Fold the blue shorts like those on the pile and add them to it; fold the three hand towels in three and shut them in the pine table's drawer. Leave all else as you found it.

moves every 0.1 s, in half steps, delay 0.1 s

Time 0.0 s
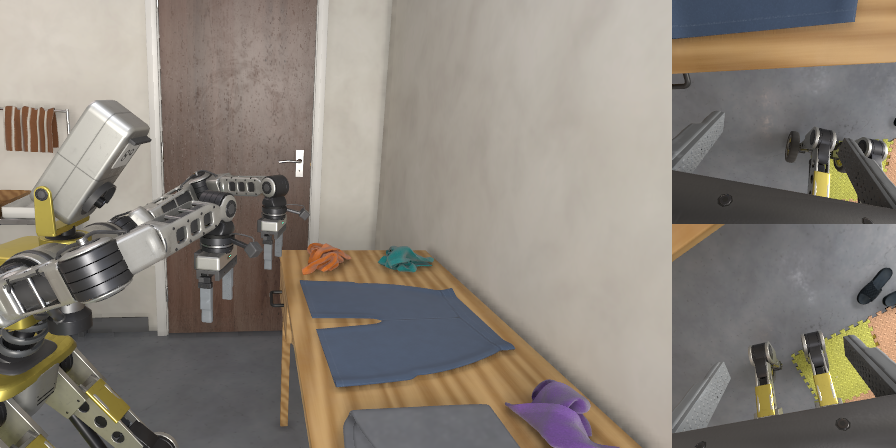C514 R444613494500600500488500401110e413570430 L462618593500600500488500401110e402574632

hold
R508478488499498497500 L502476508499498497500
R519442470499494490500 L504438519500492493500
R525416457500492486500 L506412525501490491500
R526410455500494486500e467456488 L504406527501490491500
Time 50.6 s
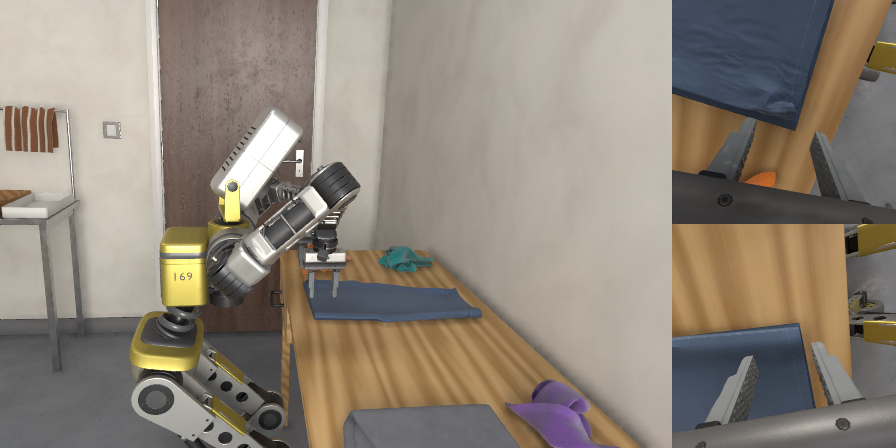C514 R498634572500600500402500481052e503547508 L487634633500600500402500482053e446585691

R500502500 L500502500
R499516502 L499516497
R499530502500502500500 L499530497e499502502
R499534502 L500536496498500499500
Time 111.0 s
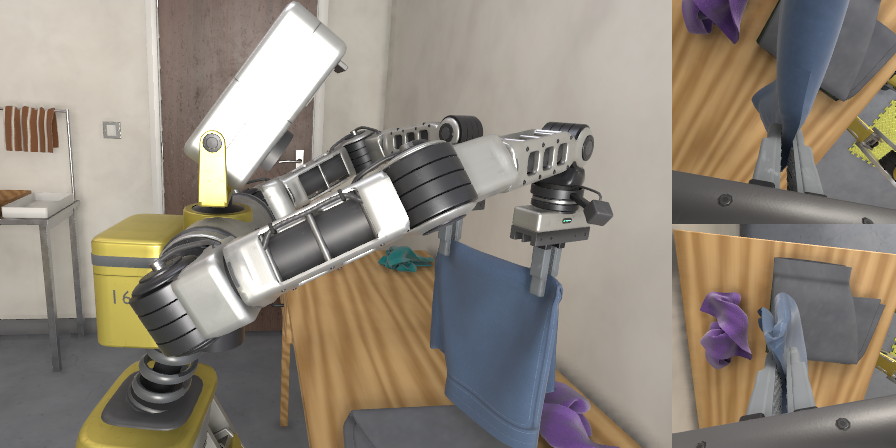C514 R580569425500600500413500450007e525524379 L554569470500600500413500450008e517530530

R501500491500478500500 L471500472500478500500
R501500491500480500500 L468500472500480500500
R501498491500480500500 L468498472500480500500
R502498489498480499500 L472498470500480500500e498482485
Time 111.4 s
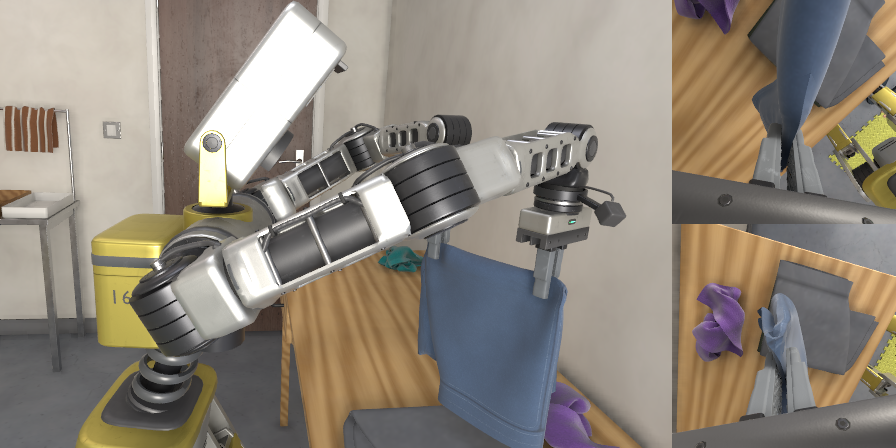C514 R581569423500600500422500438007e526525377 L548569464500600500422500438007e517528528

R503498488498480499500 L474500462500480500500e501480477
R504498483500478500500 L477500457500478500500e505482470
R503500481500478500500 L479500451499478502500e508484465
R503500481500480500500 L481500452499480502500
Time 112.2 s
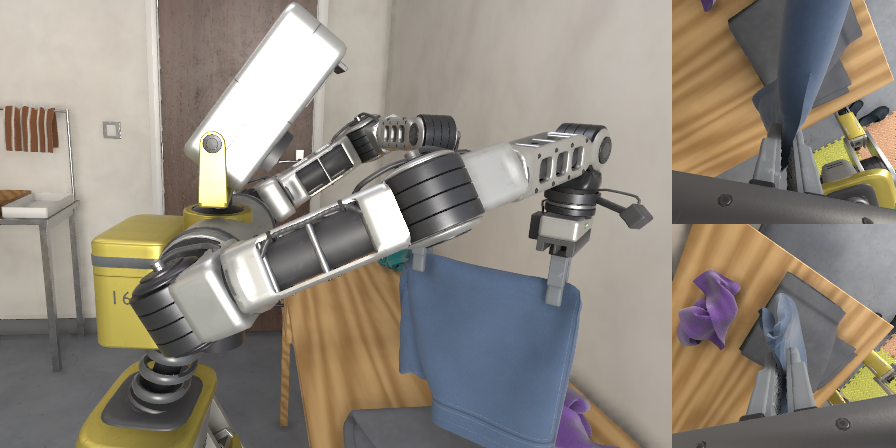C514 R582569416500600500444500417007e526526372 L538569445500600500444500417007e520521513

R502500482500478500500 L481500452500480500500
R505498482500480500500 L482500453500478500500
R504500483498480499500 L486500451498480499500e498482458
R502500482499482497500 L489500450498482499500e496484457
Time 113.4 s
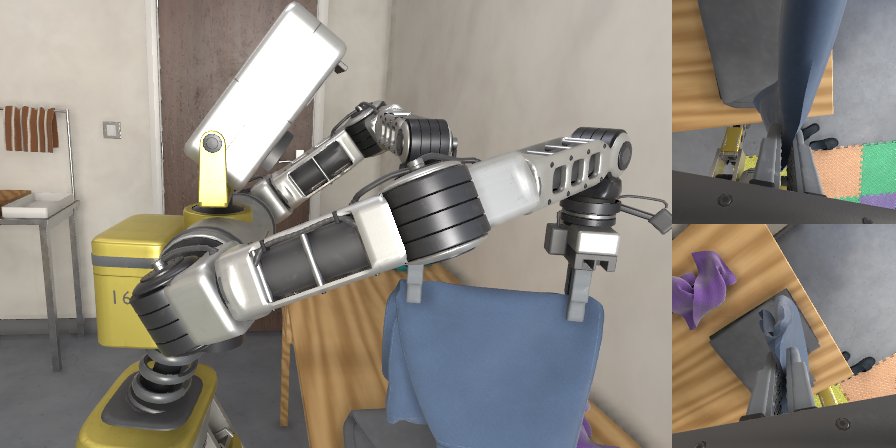C514 R583570404503600500484500401007e524527363 L531570413503600500484501401007e518515483

R501502487499480497500 L495504452499480497500
R499504490499480497500 L497506453499480497500e485498453
R500506493499478497500 L498506454499478497500e483500452
R500506493500478496500 L498506451499478497500e485504450
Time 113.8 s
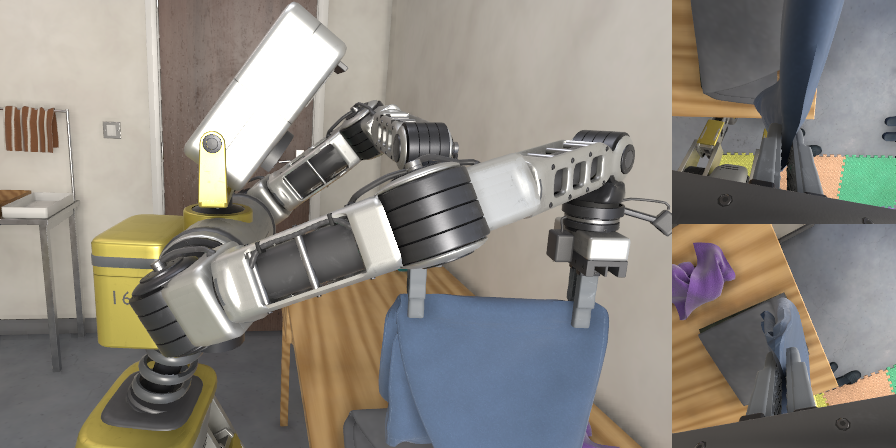C514 R583571402504600500499500400007e523527359 L530571402505600501499501400007e515515472

R498508492500478496500 L500508452499478497500
R498506492499480497500 L498506454499480497500
R498504496501488498500 L498504473499488497500
L498500492e502508494
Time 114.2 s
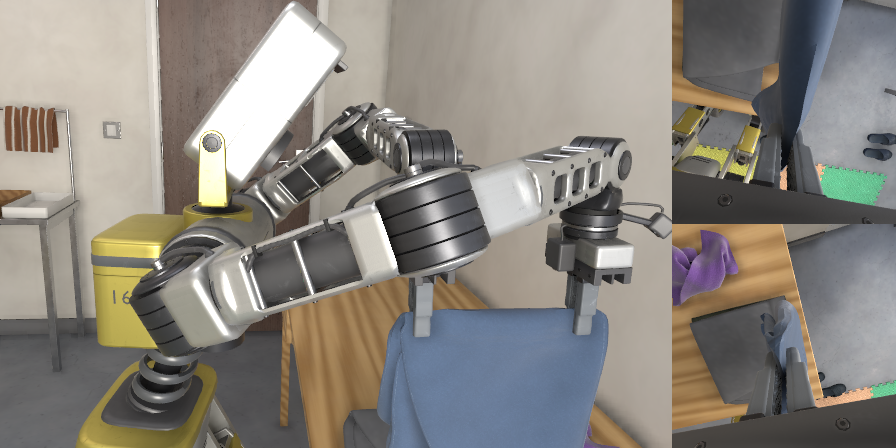C514 R583572400507600501514500401007e523528356 L530572392507600502514501401007e513517462

R502500501500498500500
hold
hold
hold
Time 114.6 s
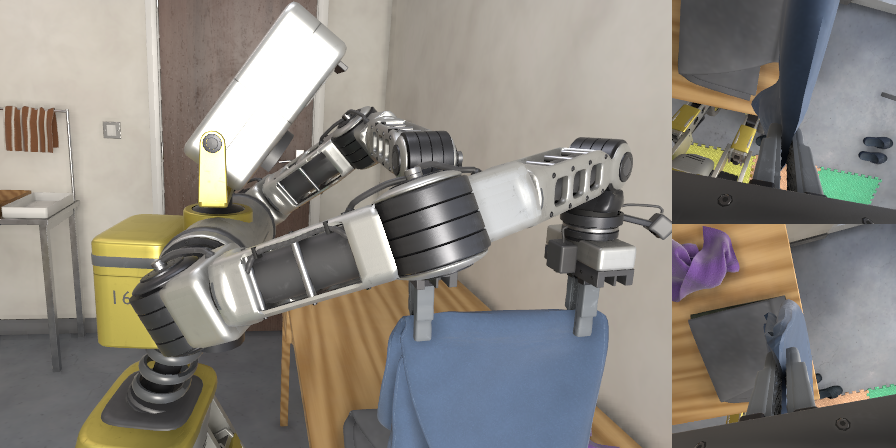C514 R583572400506600501516500401007e523528356 L530572392507600501515500401007e513518462

hold
hold
hold
hold
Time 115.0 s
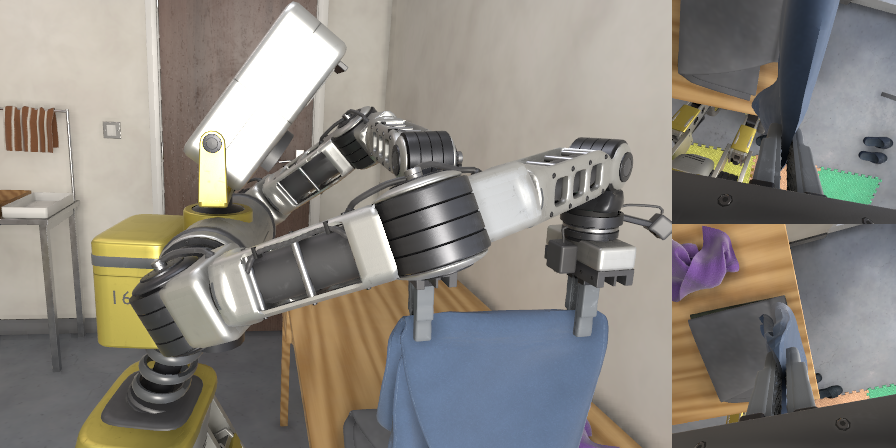C514 R583572400506600501515500401007e523528356 L530572392507600501515500401007e513518463

hold
hold
hold
hold
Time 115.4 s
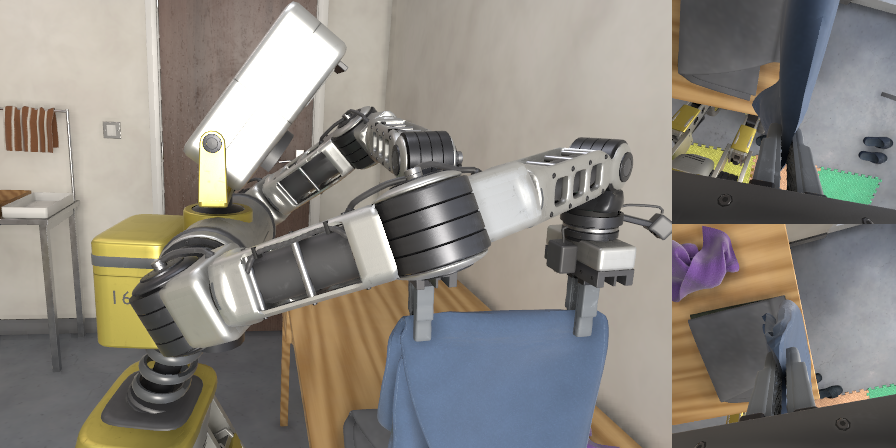C514 R583572400506600501515500401007e523528356 L530572392507600501515500401007e513518463

hold
hold
hold
hold
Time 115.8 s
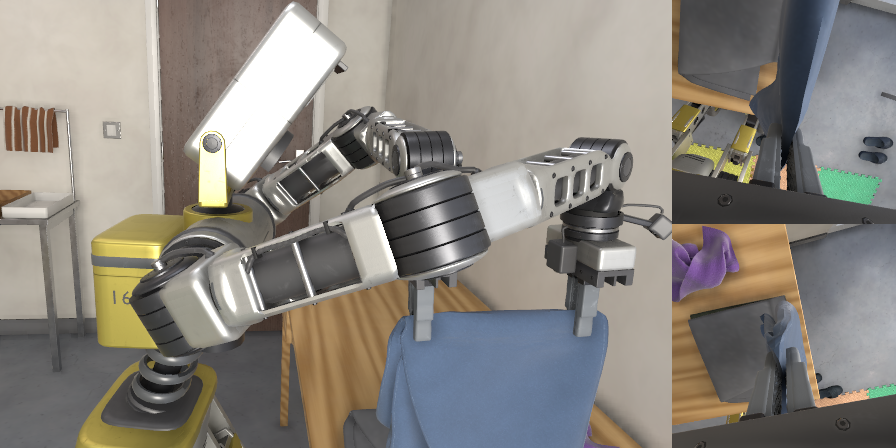C514 R583572400506600501515500401007e523528356 L530572392507600501515500401007e513518463

hold
hold
hold
hold
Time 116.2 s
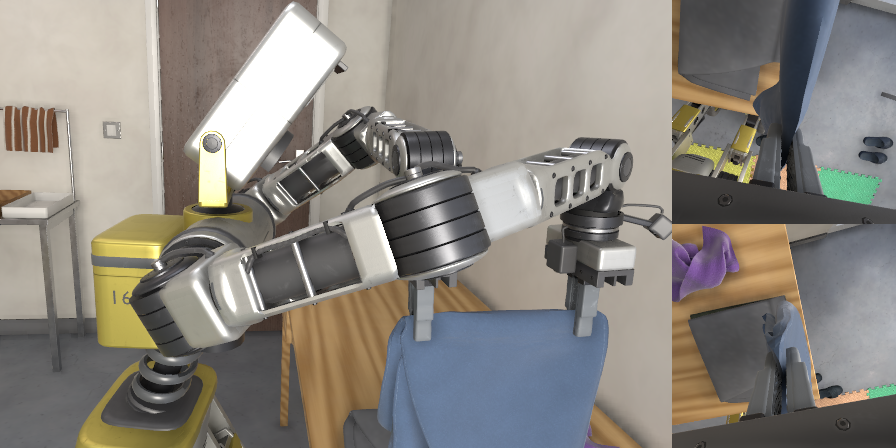C514 R583572400506600501515500401007e523528356 L530572392507600501515500401007e513518463

hold
hold
hold
hold
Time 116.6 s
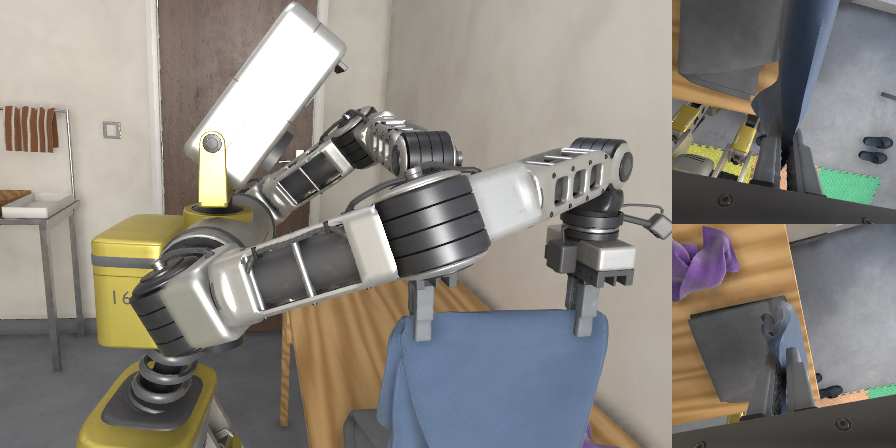C514 R583572400506600501515500401007e523528356 L530572392507600501515500401007e513518463

hold
hold
hold
hold
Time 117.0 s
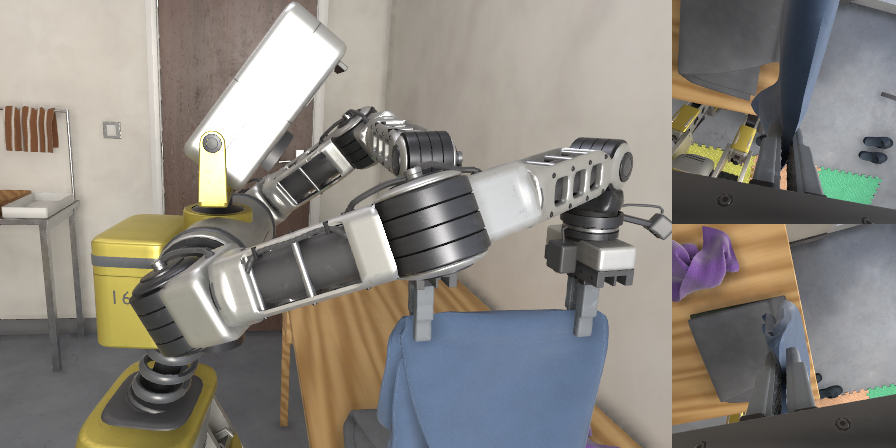C514 R583572400506600501515500401007e523528356 L530572392507600501515500401007e513518463

hold
hold
hold
hold
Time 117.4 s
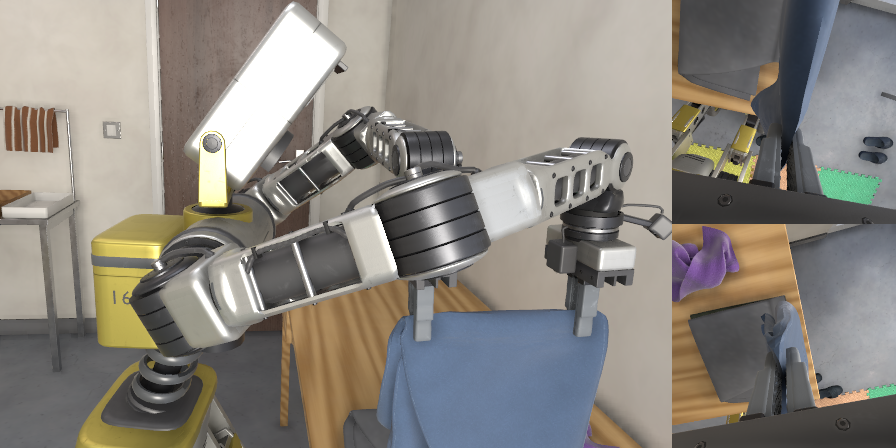C514 R583572400506600501515500401007e523528356 L530572392507600501515500401007e513518463

hold
hold
hold
hold
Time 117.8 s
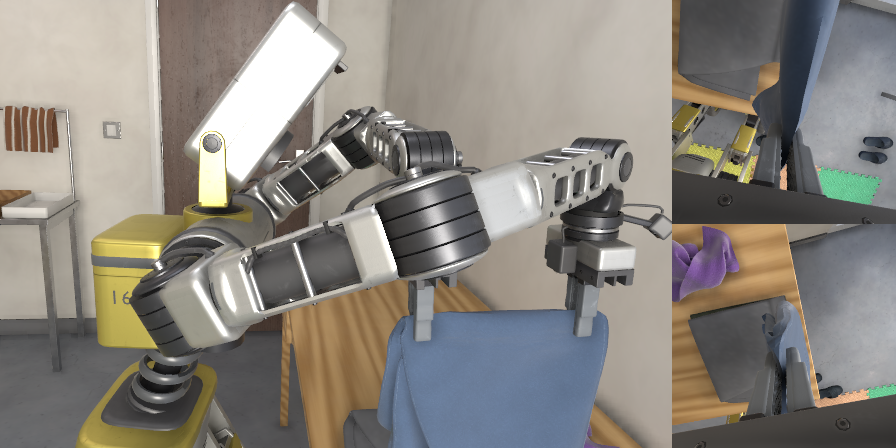C514 R583572400506600501515500401007e523528356 L530572392507600501515500401007e513518463

hold
hold
R498510506 L500510504499498502500
R497520512 L496520510
R499526513499500502500 L497526512501498503500
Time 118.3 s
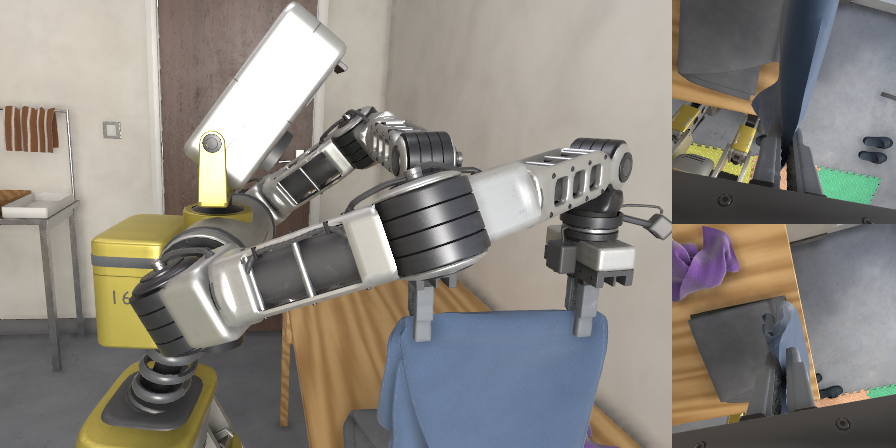C514 R583574401506600501515500401007e523529356 L530574393506600501515500401007e514518464

R499524513 L497524512498500503500
R497522519498500499500 L497522519
R497520527 L494518527497500501500
R497518531497500501500 L495518530
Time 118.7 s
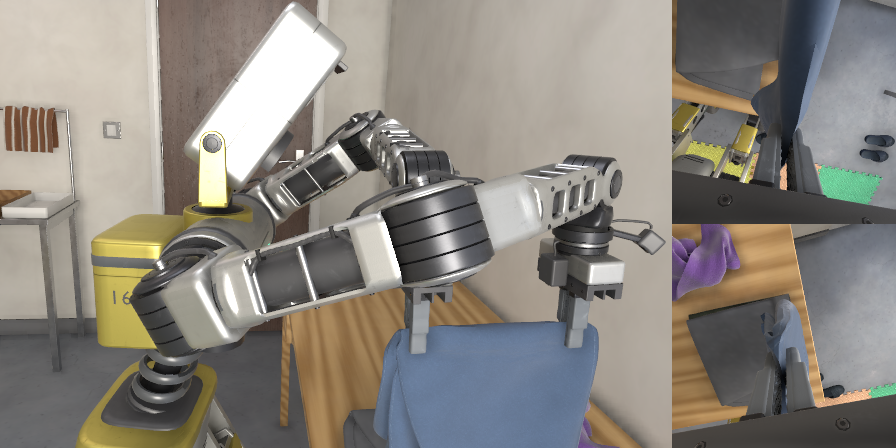C514 R582580406506600500515499401007e525531358 L529580397505600500515499401007e517519469

R497516531496500500500 L495518530496498500500
R496518528 L495518530e506492535
R495518530498498499500 L495518530497500501500e504492531
R496520528498500499500 L494520527
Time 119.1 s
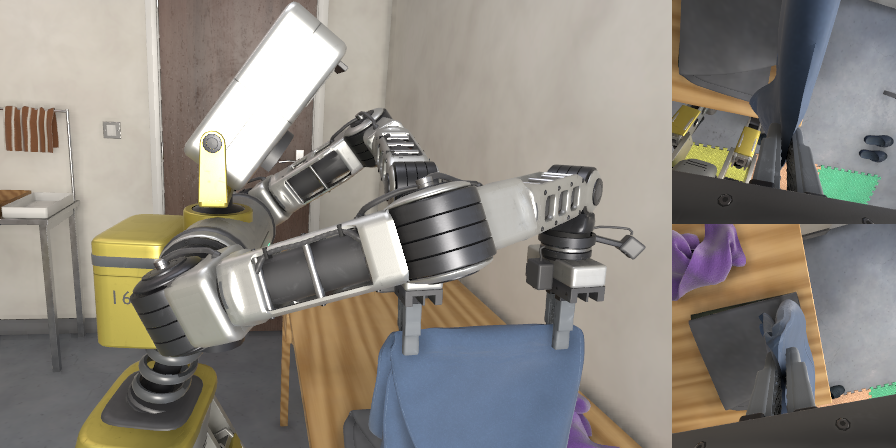C514 R581583411506600498515497401007e526531363 L528583403505600498516497401007e519518476

R497520527498500499500 L496520526498500499500
R497522527498500499500 L496520526498500499500
R497520527497500498500 L496520526497500501500
R497522527 L496522526497500501500
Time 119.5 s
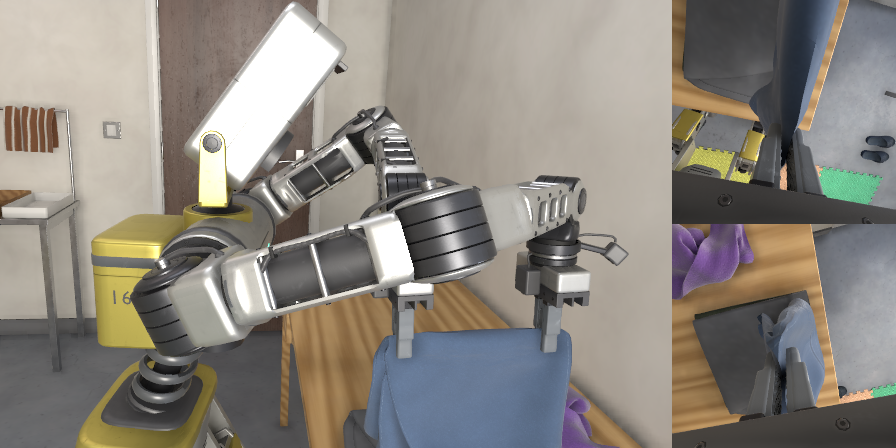C514 R580588417506600496514495401007e528533367 L527588409506600496515495401007e520518482

R498522525497498501500 L496522526497500501500
R497522524 L494522525
R496520526498500499500 L496520526498500499500
R497520527e504500524 L493520526498500499500
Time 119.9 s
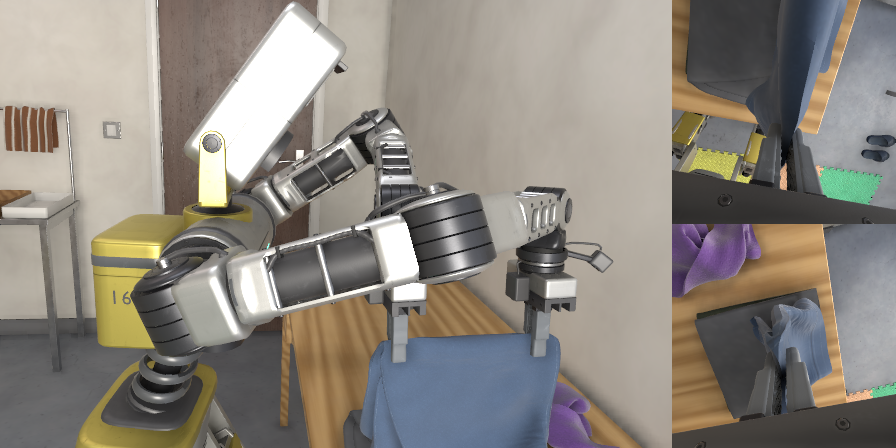C514 R580593423506600494515493401007e530535371 L527593414506600494515494401007e521518487

R497522527497500498500 L496520526497500501500
R497520527 L496522526497500501500
R498522525 L496522526
R497522524498500499500 L496522526498498499500e499498521
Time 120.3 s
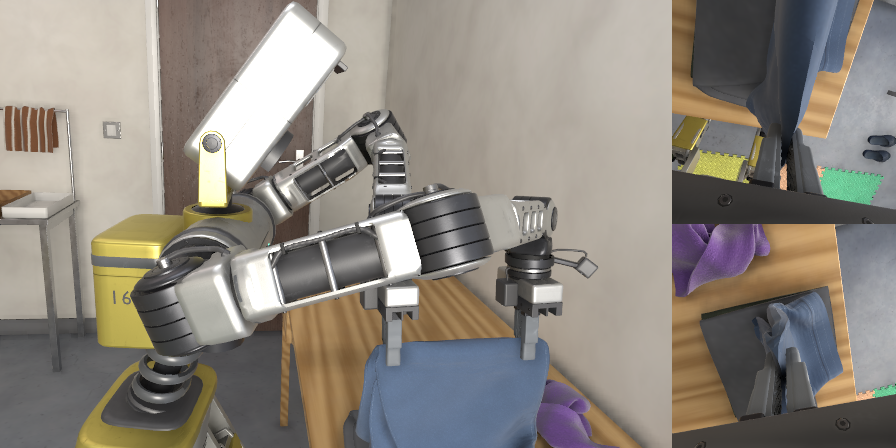C514 R579597428507599493514492401007e531536376 L526598420506600493515492401007e522519493

R497524524497500498500 L494524525e499498521
R498524525 L495524523496500500500e500502522
R498526525498498499500 L497526524
R498526525498500499500 L497526524498500499500
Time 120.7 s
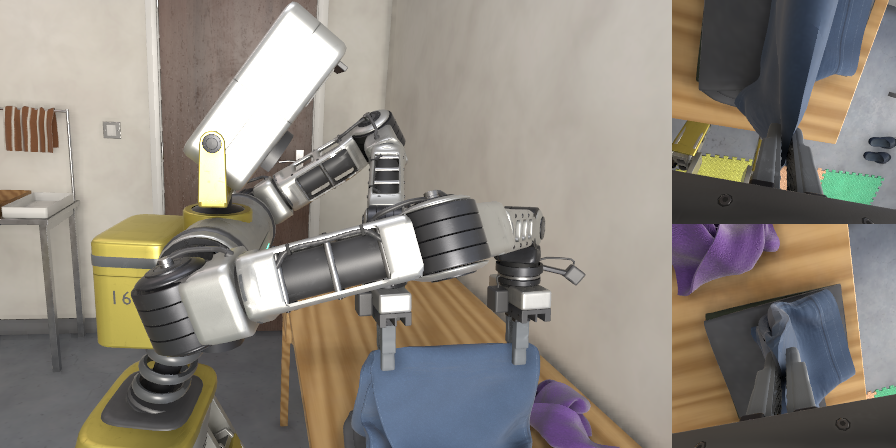C514 R578603434507599491514490402007e532539382 L525603425507599490515489402007e522520497

R498526525497500498500 L495526523498500499500
R498526522 L494526525
R498526522 L496526526498500499500
R499524523499500497500 L495526523497500498500
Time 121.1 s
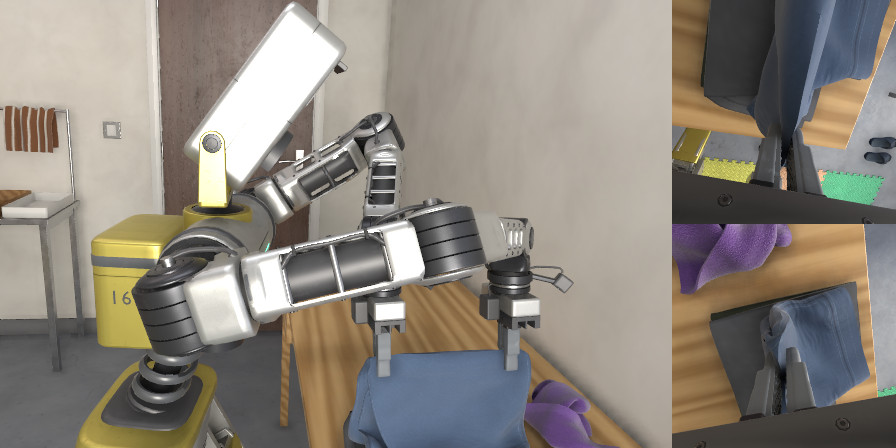C514 R577609439508599489514488402007e532542387 L524609431508599489515488402007e523521501

R498524525497500498500 L495526523
R498526525497500498500 L495524523497500501500
R499526523 L495526523
R498528522499500497500 L495528523498500499500
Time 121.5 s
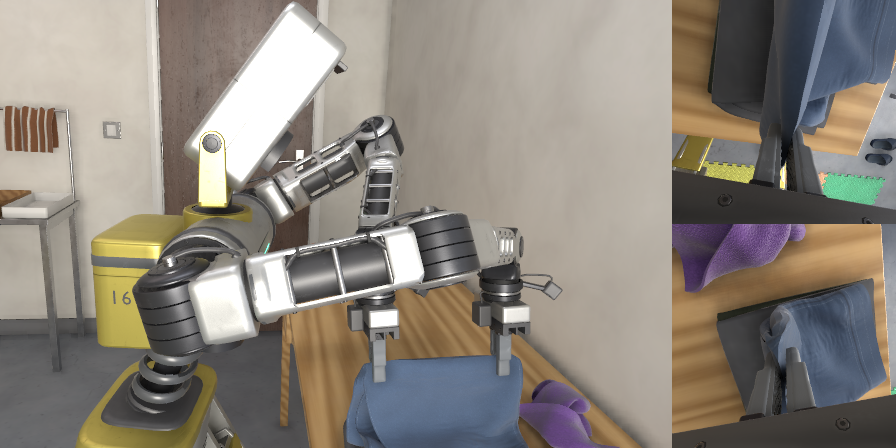C514 R576614444509599488514486402007e532545393 L523614436508599487515486402007e523523504

R499530523498500496500 L494530525e501504510
R498530525 L496530526498500499500e502506511
R498530525 L497530524e504510512
R499530523497500498500 L495532523498500499500e504512512
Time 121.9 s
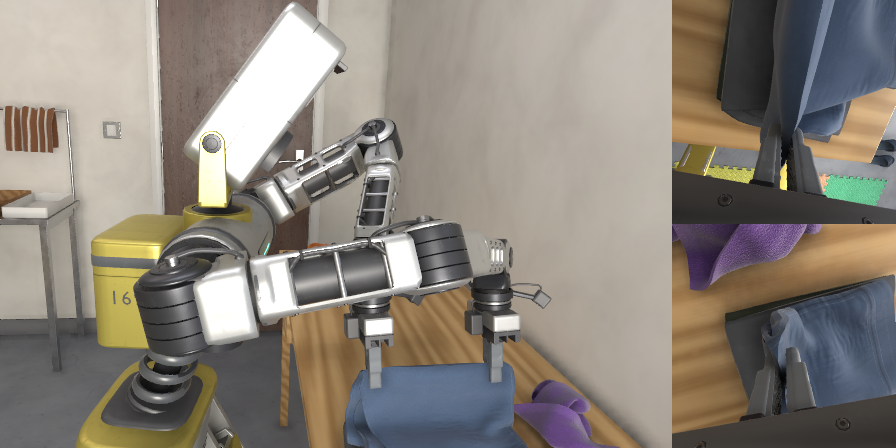C514 R576620449510599487513485402007e532550399 L522621441510599486514485402007e524525507

R499532523 L495532523497500498500e504514512
R499530523 L496532526e505516515
R499530523499498497500 L496532526e506518513
R499532523498498496500 L495532523498500499500
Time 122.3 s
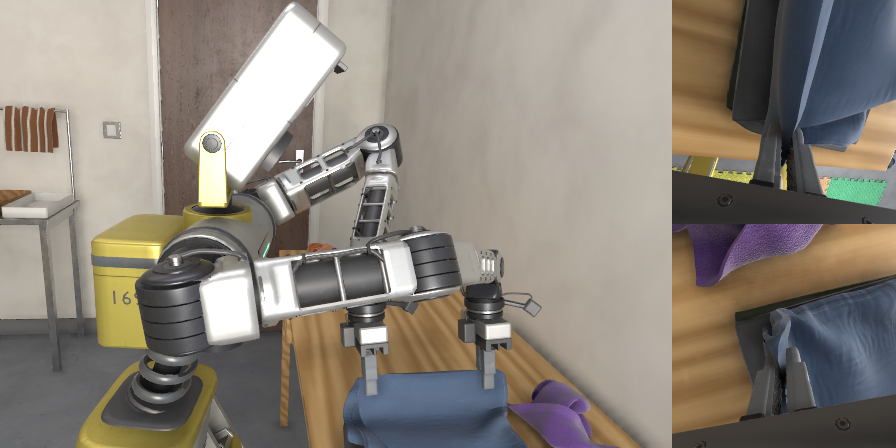C514 R575627455510598485513484402007e531555405 L522628446511598485514484402007e525528510

R499530523 L496528521e508530524
R500518514 L496518514
hold
hold
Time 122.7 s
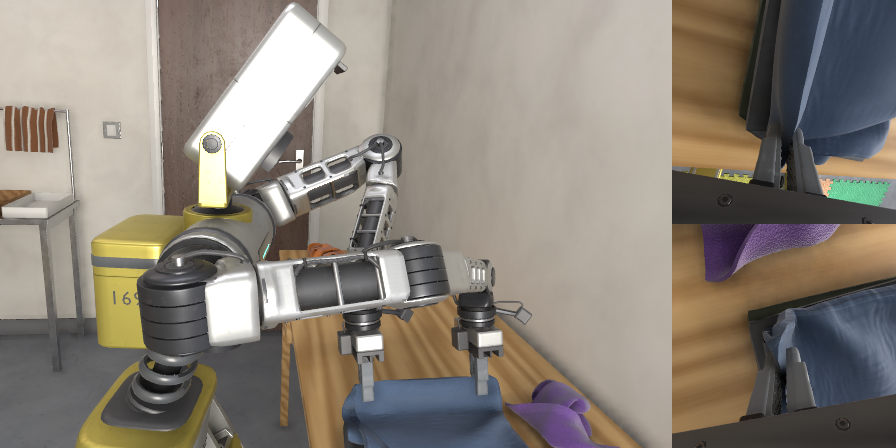C514 R574632459511598484514483402007e529559409 L521632450511598484514483403007e526532513

hold
R506486487 L502486489
R507470474500500500500 L503470476
R507462467502500501500 L503464469502500501500
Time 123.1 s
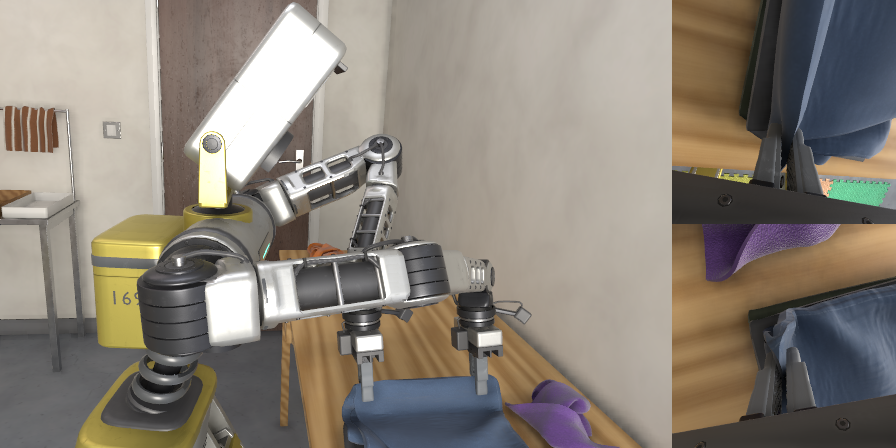C514 R574630457511598484514483402007e530556406 L521630448511598484514483403007e525530511

R507462467 L504464472
R508462469502500501500 L504462472501500503500
R506462468 L504462472
R506462468 L505462470502502501500
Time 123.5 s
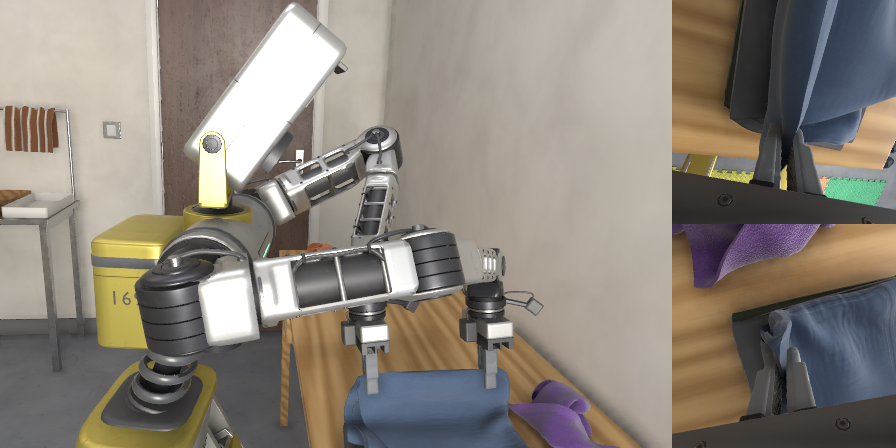C514 R575623451510598486514484402007e532550399 L522623442510598485514484402007e524526508

R506462468502500501500 L503462469503502502500e494480480
R506462468 L503462469e494482480
R506462468502500501500 L505462470502500501500e495486482
R505462470 L504464472502500501500e496488483
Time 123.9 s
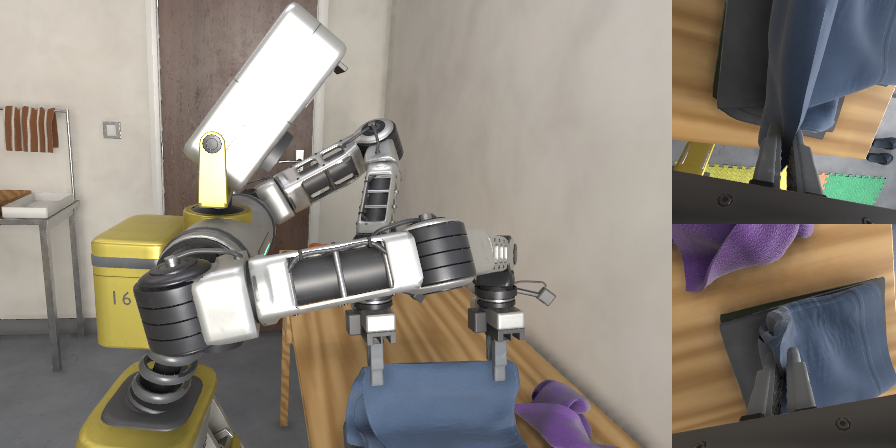C514 R576615444509599487514485402007e533545392 L523615436509599487514486402007e523523505

R506462468503500499500 L503464469502500501500e497488479
R504462467504500500500 L503464469502500501500
R504462467 L503464469503500502500
R505464470502498501500 L505464470
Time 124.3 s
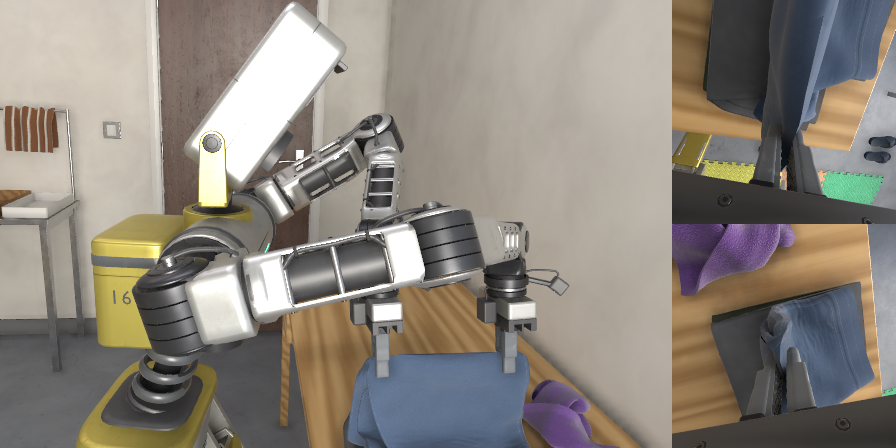C514 R577607438509599489513488402007e532540384 L524607430508599489514488402007e523521500

R505464470502498501500 L505466470502498501500
R505462470503500502500 L502466471503500502500
R503462469 L502464471503500502500
R504462467502500501500 L503464469
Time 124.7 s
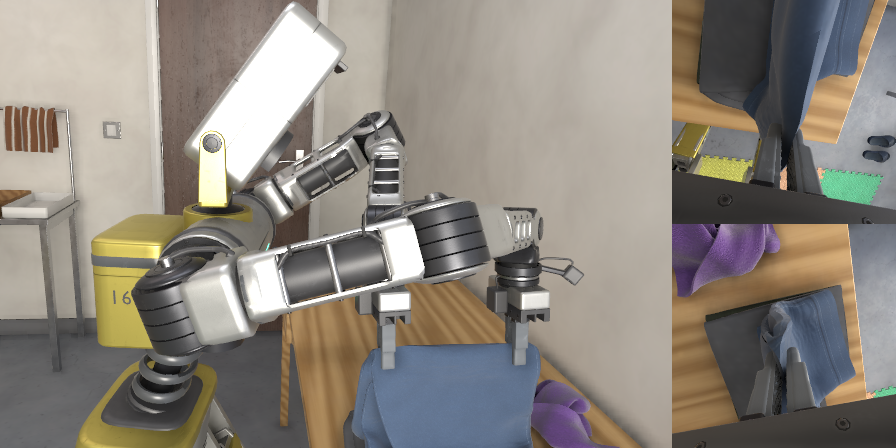C514 R578600431507599491514490401007e531537378 L525600423507599491514490401007e522519495

R503462469504498500500 L503466469502500501500
R505462470e488476474 L504466472504500500500
R506462468502500501500e489482476 L504464472
R503464469502500501500e492488476 L503466469502498501500
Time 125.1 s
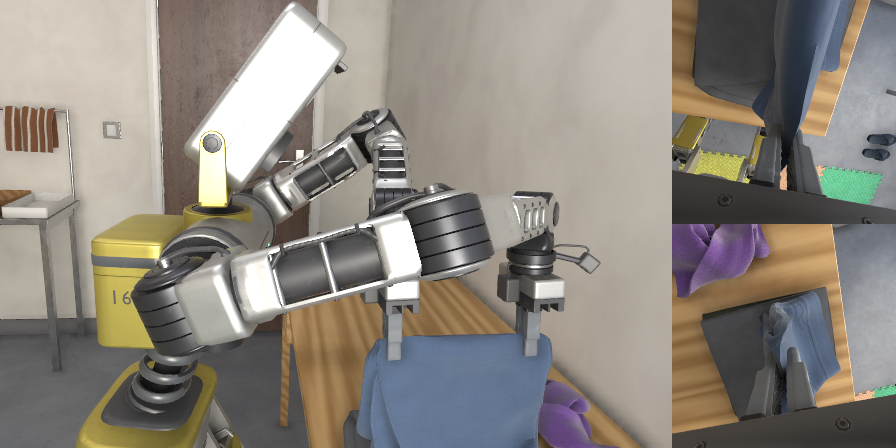C514 R579592425507600493514492401007e529533373 L526592417506600494514493401007e521518489

R504468467504498500500e491488473 L503470469503498502500
R504468467504498500500 L503470469504500500500
R503468469504500500500 L503470469
R505468470 L505470470503500499500
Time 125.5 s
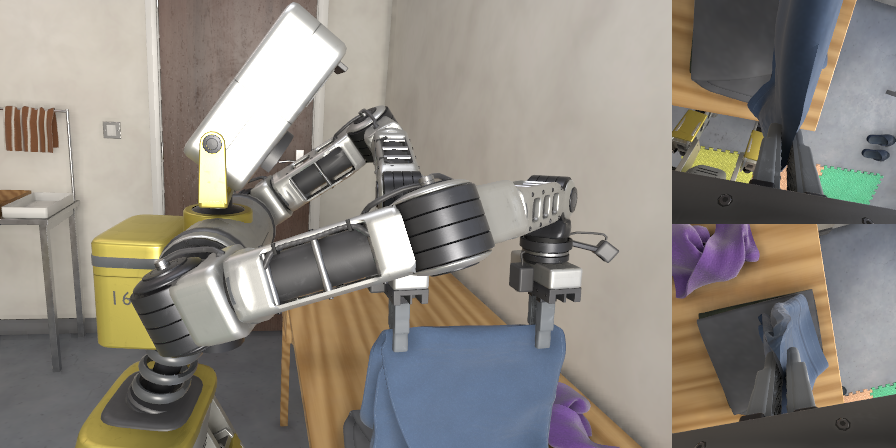C514 R580585418506600496515495401007e527531367 L527585410506600496515495401007e520517483

R505470470503500499500 L505470470504500500500e489494465
R506470468504500500500 L505468470e488492464
R503468469 L503470469503498502500e487496465
R505470470504498500500 L503470469503498502500
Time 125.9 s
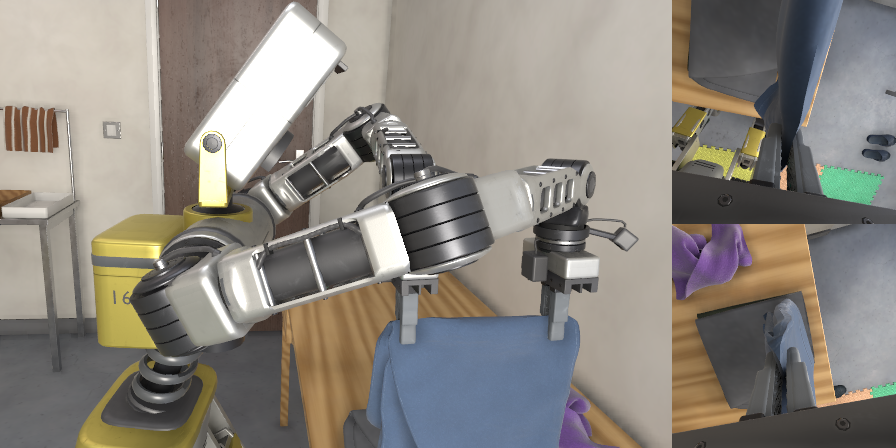C514 R581578410506600499514498401007e525529362 L528578403505600499515498401007e517516475

R505472470 L504472467503500499500
R504480467 L504480467
R504488467500500500500 L504488467
R505492465 L504492467
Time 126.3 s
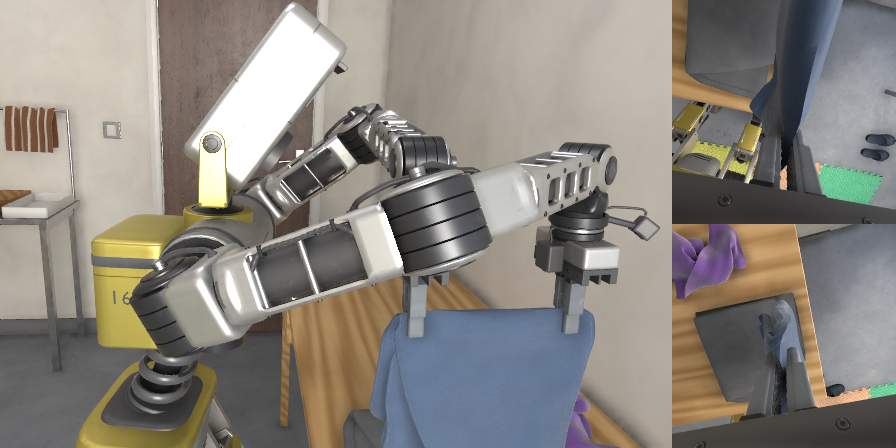C514 R582574404506600500515500401007e524528358 L529574396505600500515499401007e515517467

R506494468 L504494467
R503496481 L503498481
R502498494
hold
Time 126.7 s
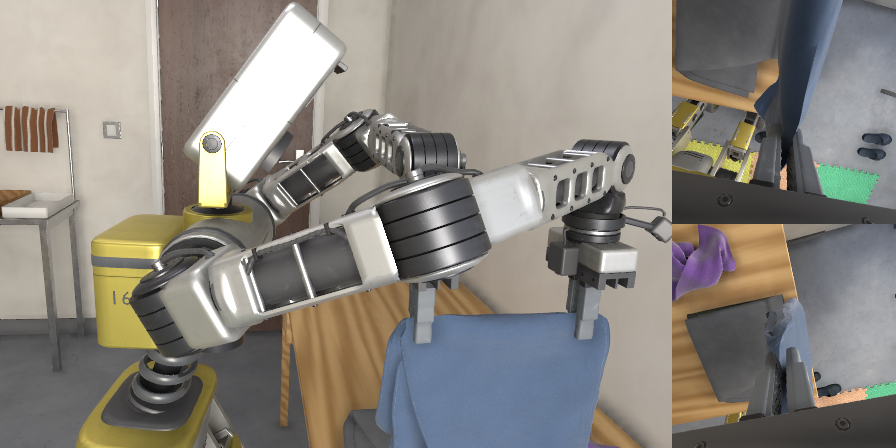C514 R583573399505600500515500401007e523529356 L530573391505600500515500401007e514519462

L500498500
hold
hold
hold
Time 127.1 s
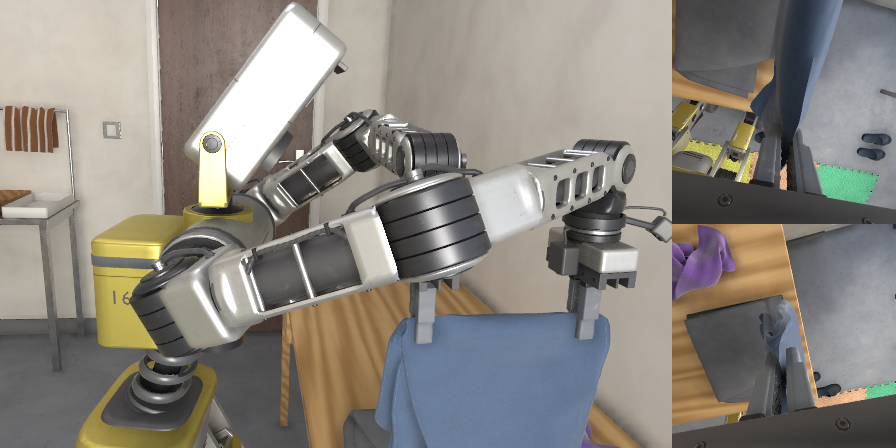C514 R583573399505600500515499401007e523529356 L530573391505600500515499401007e514519462

hold
hold
hold
hold
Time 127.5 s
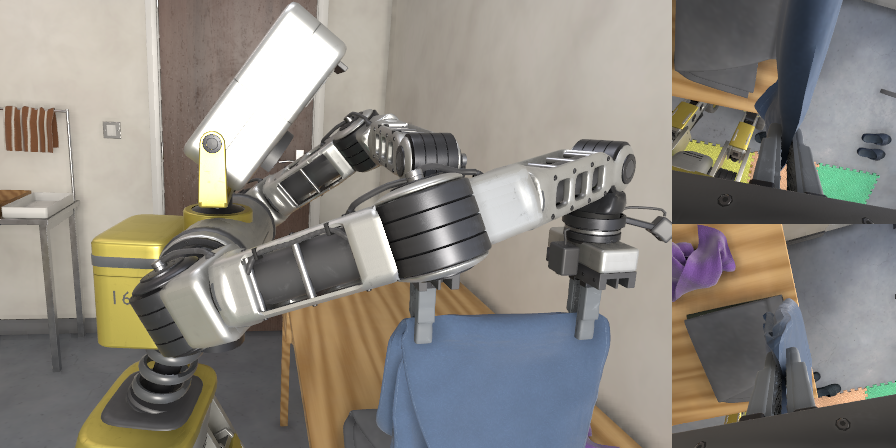C514 R583573399505600500515499401007e523529356 L530573391505600500515499401007e514519462

hold
hold
hold
hold
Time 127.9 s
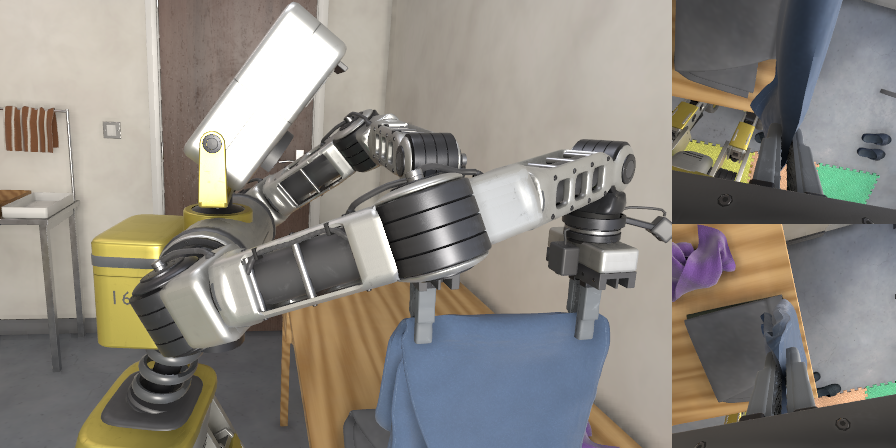C514 R583573399505600500515499401007e523529356 L530573391505600500515499401007e514519462

hold
hold
hold
hold
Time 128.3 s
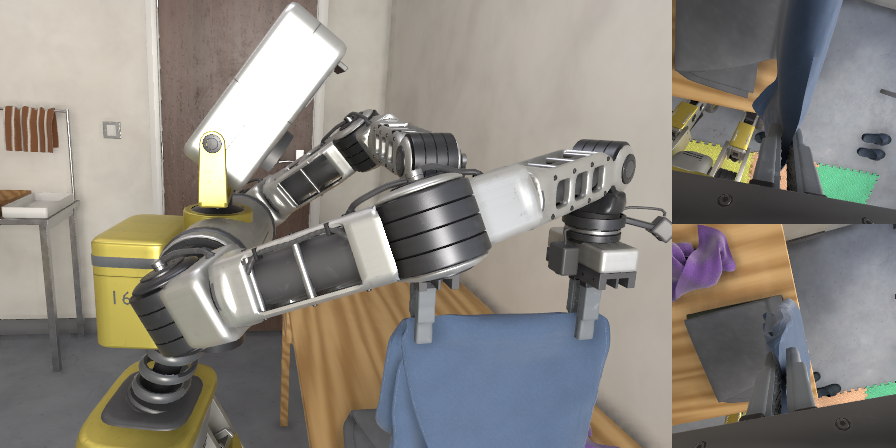C514 R583573399505600500515499401007e523529356 L530573391505600500515499401007e514519462

hold
hold
hold
hold
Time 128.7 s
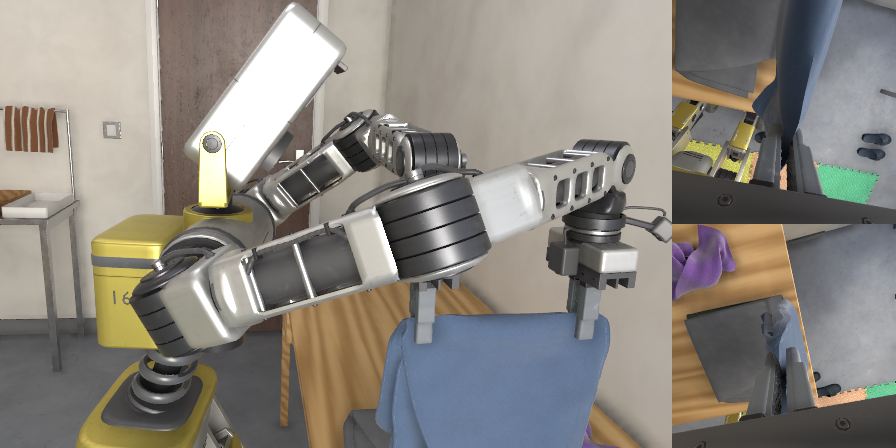C514 R583573399505600500515499401007e523529356 L530573391505600500515499401007e514519462

hold
hold
R499508502 L499510502
R500518504 L498520503502500501500
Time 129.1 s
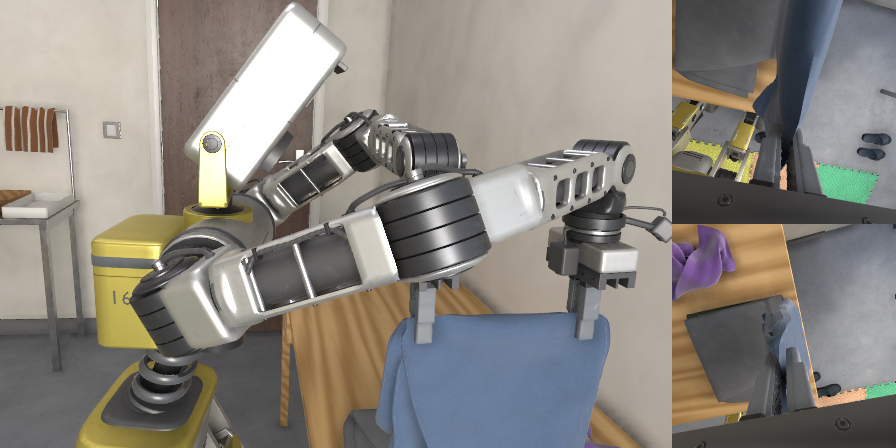C514 R583573399506600500515499401007e523529356 L530573391505600500515499401007e514519462

R500524504 L498524503
R500522504 L498522503
R498522506 L497522505
R500522507 L498522506
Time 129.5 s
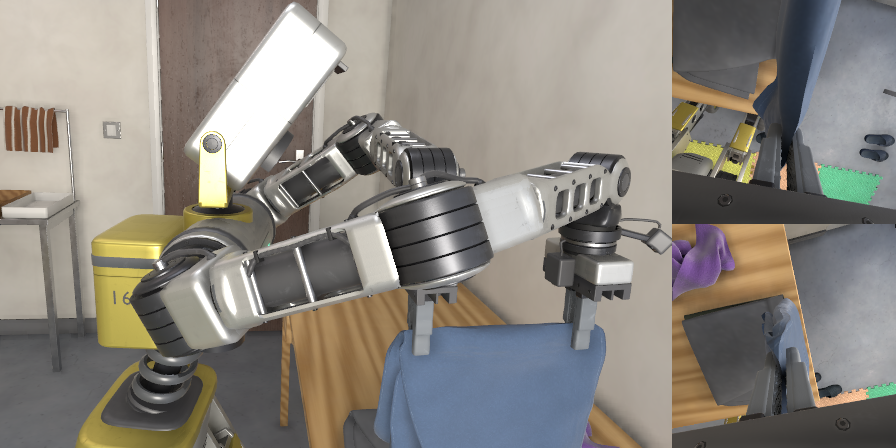C514 R583578400505600500515499401007e524531355 L530578392505600501515500401007e516521463

R499522509 L498522511
R498522515 L498522515
R497522519 L496522517498498499500
R497522519498500499500 L496522517
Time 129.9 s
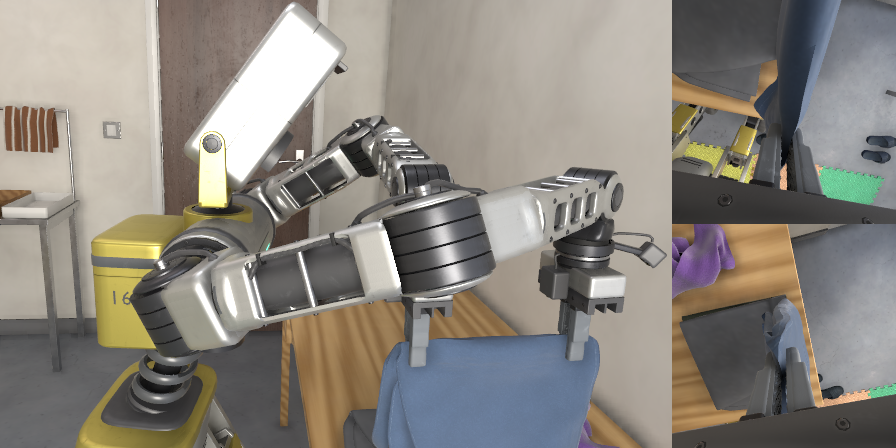C514 R582583403506600500515499401007e525533356 L529583395505600501515500401007e518521466

R498522518 L497522519497500501500
R498522518497500501500e505500515 L497522519
R498522518497500501500 L498522518497500501500
R498520518498498499500 L496522517498500499500
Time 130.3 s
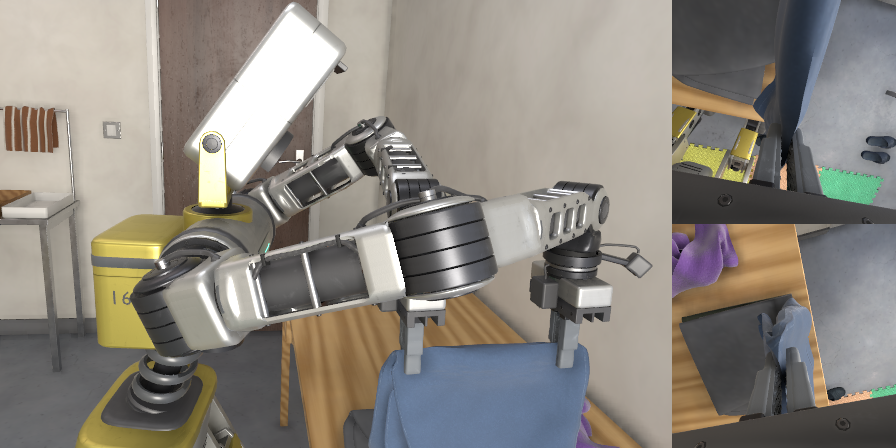C514 R582588407505600498514497401007e526533359 L529588399505600499515498401007e520522471

R498520518498498499500 L496520517498500499500
R498522518498500499500 L496520517497500501500
R498522518498500499500 L496520517497500501500
R498520515498500499500 L496520517
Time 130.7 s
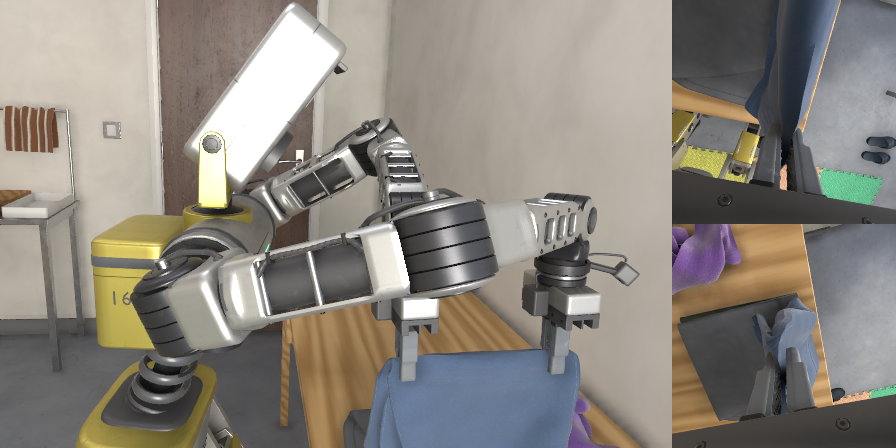C514 R581593410506600497515496401007e527535361 L528593402505600497515496401007e522523475

R498520515498500499500 L496520517498500499500
R499520516497500501500 L496520517
R498520518497500501500 L496520517497500501500
R498520518497500498500 L496520517
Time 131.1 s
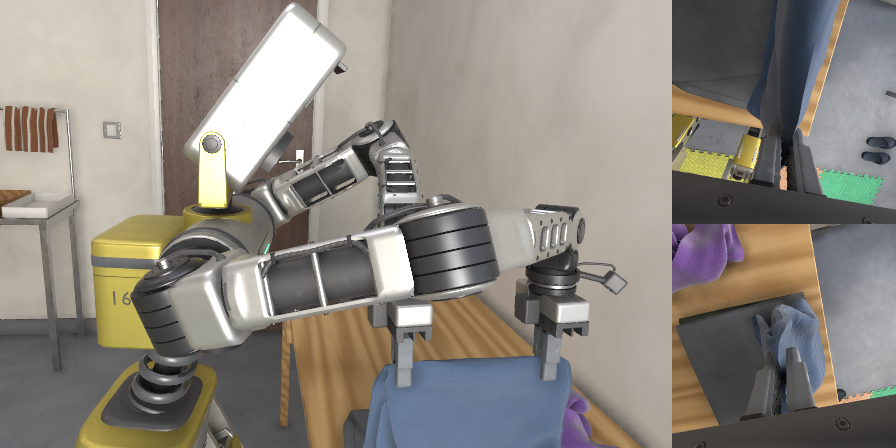C514 R581597414506600495515494401007e529537364 L528597406506600496515495401007e523523478

R498520518 L497520519497500501500
R499518521498500499500 L496520521
R498518522497500501500 L496518521497500498500
R498520522496500500500 L496518521496500500500e502494520
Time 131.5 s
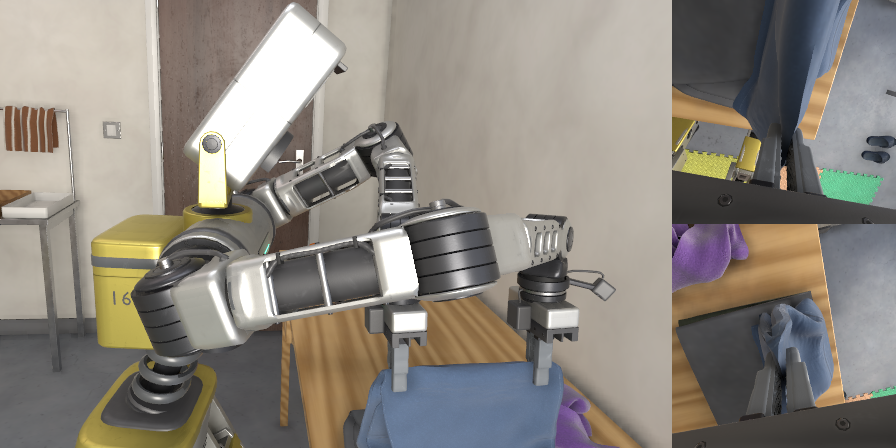C514 R580602418506600493514492401007e530538368 L527602410506600493514493401007e524524483

R498518522 L496518521e502496520
R499516521498498499500 L497518519497500501500
R499512513498498499500 L497510512
R500504504
